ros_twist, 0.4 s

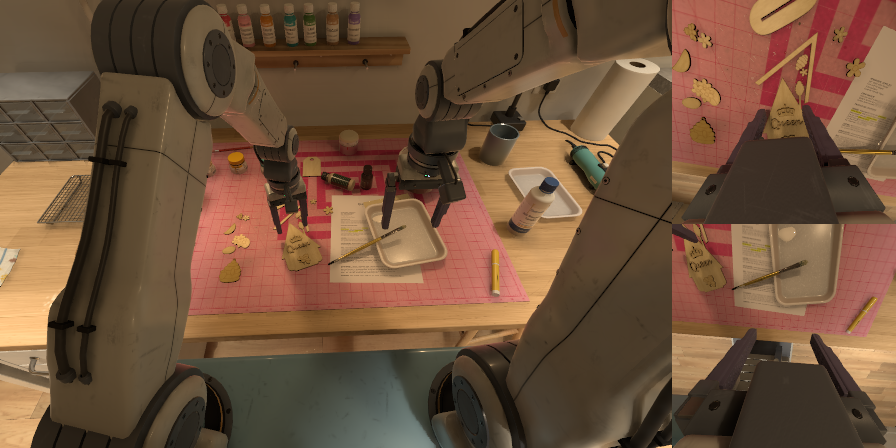R 580 -153 209, 0 0 -100, 0 -100 0, 80. L 710 85 50, 1 0 -100, 33 -94 0, 53. Camera 236 -3 634, 63 -3 -78, -4 -100 0

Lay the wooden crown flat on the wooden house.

right_twist: {linear: {x: 0.000, y: 0.000, z: 0.000}, angular: {x: 0.00, y: 0.00, z: 0.00}}
right_gripper: {position: 0.080}
left_twist: {linear: {x: -0.113, y: 0.027, z: 0.133}, angular: {x: 0.00, y: 0.00, z: 0.00}}
left_gripper: {position: 0.080}
